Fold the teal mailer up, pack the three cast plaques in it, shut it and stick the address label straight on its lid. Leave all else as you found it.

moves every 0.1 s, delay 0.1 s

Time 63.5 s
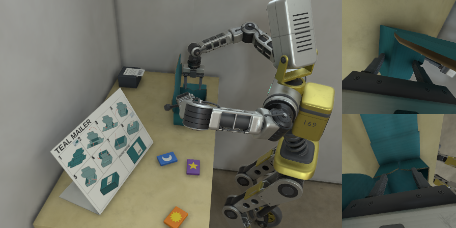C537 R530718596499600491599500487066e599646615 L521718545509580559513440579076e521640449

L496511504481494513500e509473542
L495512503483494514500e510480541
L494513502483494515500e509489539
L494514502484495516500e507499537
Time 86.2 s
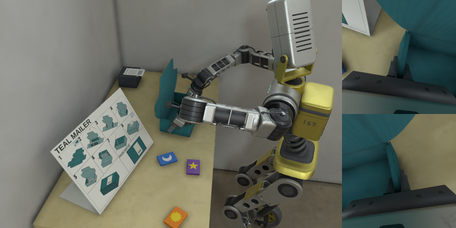C537 R517733582455588517534500594009e599678617 L497732528452586517534500594009e518648456

R503500506501508502500 L489504511500507499500
R503499506501507502500 L490504510500507499500
R502500504501504503500 L494503506500504500500
L498503502
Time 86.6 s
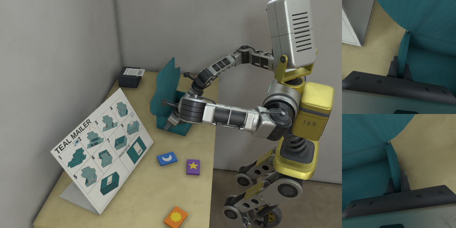C537 R519732583457588521543500590009e599678617 L494732532454586522543500590009e518649457

R500500501501500502500
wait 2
R499500501501500502521 L499504500500500499540
L499504500500500499540
R499500501 L499504500500499500540
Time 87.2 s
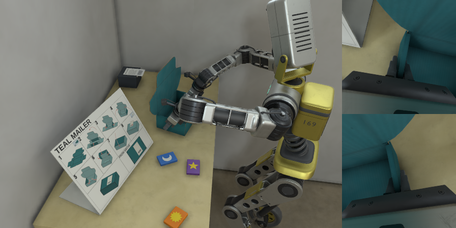C537 R519732584456587521543500590027e599678617 L493732532455587522543500590043e518649457

L500503500500500500540
L500503500500500500540
L500503500500500500513
hold
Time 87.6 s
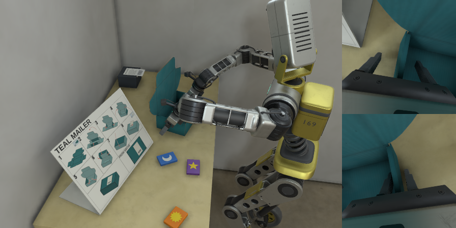C537 R519732584455587521543500590030e599678617 L494732532455587521543500590096e518649457

L500503500500500501500
hold
L500503500
R501499500 L501501500
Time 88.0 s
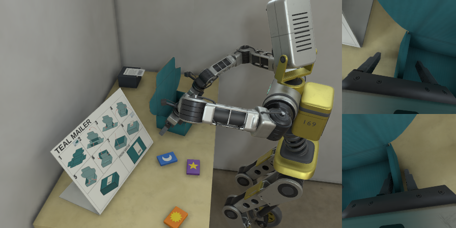C537 R519732584455587521543500590030e599678617 L493732532455587521543500590096e518649457

R507488497 L507489497
R513475494 L514476494
R516468492 L517467493
R516470492 L517468491500500500500e508477488
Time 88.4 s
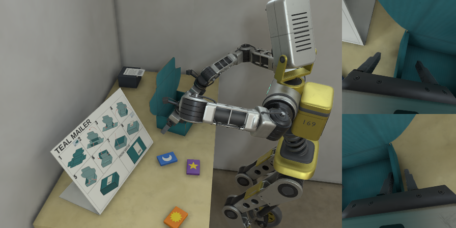C537 R523725582455587521543500590030e601674619 L497725530455587521543500590096e519643453

R514473496498503499500 L517472487499499498500e508479485
R512476499496508498500 L517476480499497496500
R510481503493513497500 L516484468498495493500
R508485508491518496500 L516493457496493489500
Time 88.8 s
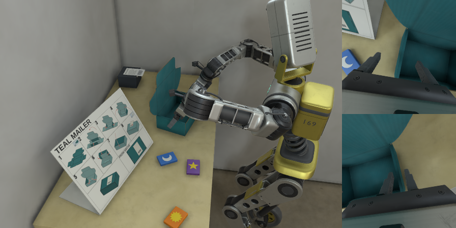C537 R529713580458588521550503586030e602669621 L505713522458589519540499592096e523637443

R507489512489521496500 L517497452495491487500
R506491512487523496500 L517498450495491487500
R506491513487524495500 L517502451496491487500
R506491512487524495500 L517506451496491487500e515522457
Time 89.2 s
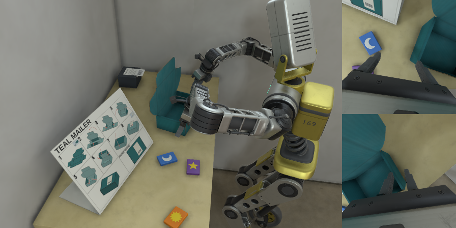C537 R532708585470594516576513564030e604668621 L512711501473596509528499596096e528639425

R505491512487524495500 L516510451496491487500e517527458
R505490512487524495500 L516514452497492487500e520531459
R505490512487524495500 L517516453497492487500e523531462
R505491512487524495500 L516516456497492488500
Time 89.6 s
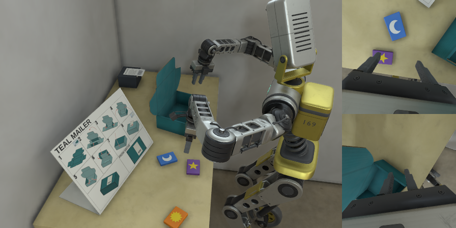C537 R534704591482598506594516529030e606668622 L520716480491600502515499599096e537652406

R504491512487523496500 L510510473498495493500
R502490511487523496500
R500490512486522496500
R498490512486520496500
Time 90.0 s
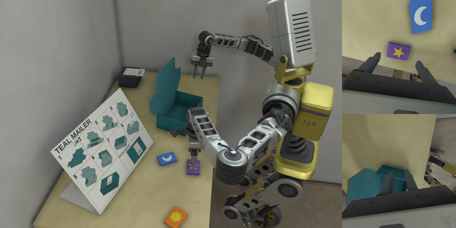C537 R536700596488599491599511491030e608668624 L523720471500600500509500600096e542656401

R494489512487518497500
R490489512487517498500
R482489512486513500500
R473488513486509502500
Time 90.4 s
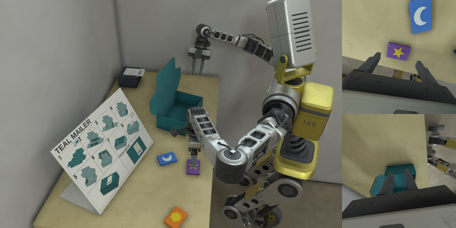C537 R531694602486595471592502461030e606667623 L523720471500600500509500600096e542656402

R465487514486504505500
R463488514488501506500
R475493509493500504500
R489497503497500502500
